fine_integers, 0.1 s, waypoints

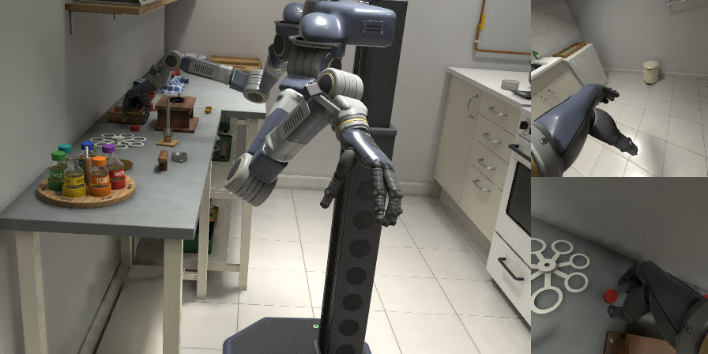R 580 -429 42, 4 17 -98, 97 -23 -1, 30, tips 15 16 125, 15 78 126, 6 43 74, -10 40 66, -22 39 59. L 63 645 185, 24 34 -91, 64 -76 -12, 96, tips 15 12 123, 21 -106 124, 4 -106 125, -13 -107 122, -28 -104 102. Base. Camera 289 1512 546, -8 -94 -34, -100 6 7
57996,-42859,4195,-23658,-18767,-2064,3001,1496,1567,12454,1464,7803,12569,621,4333,7426,-1000,4049,6570,-2158,3912,5914,6297,64467,18535,-26867,-9401,-4998,9600,1501,1196,12309,2112,-10563,12425,394,-10617,12531,-1257,-10692,12153,-2814,-10437,10223,0,0,0

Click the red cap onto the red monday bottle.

58022,-42821,4214,-23635,-18782,-2088,2996,1503,1544,12454,1452,7819,12569,622,4358,7346,-1003,4057,6561,-2086,3904,5826,6293,64534,18490,-26866,-9403,-5016,9600,1501,1195,12310,2112,-10562,12425,394,-10616,12531,-1257,-10692,12153,-2815,-10436,10223,22,44,2
